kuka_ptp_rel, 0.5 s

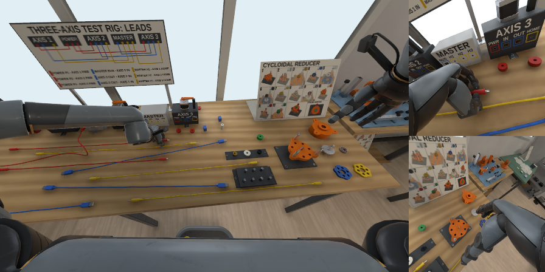R joints 65 124 -54 117 -84 84 -97, 420 -401 285, -1 25 -97, 41 -88 -23, 96, tips 17 -13 122, 29 106 123, 6 107 125, -18 107 121. L joints 80 76 -102 111 -133 44 -76, 536 213 3, 4 -25 -97, -92 -39 6, 0, tips 17 -34 106, 25 -55 108, 6 -43 72, -13 -40 64. Torso joints 652. Base. Camera 126 1 560, 62 0 -78, 1 -100 0

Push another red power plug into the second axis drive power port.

R: PTP_REL {A1 0.00, A2 -0.19, A3 0.11, A4 -0.04, A5 -0.09, A6 0.16, A7 0.12}
L: PTP_REL {A1 6.45, A2 10.35, A3 2.99, A4 4.90, A5 12.43, A6 9.24, A7 -2.51}
L: SET_thumb({thumb_x 0.0, thumb_y 2.7, thumb_z 1.6})
L: SET_index({index_x 0.4, index_y -1.9, index_z 2.4})
L: SET_middle({middle_x 0.0, middle_y -0.1, middle_z -3.9})
L: SET_ring({ring_x -0.1, ring_y -0.1, ring_z -4.3})
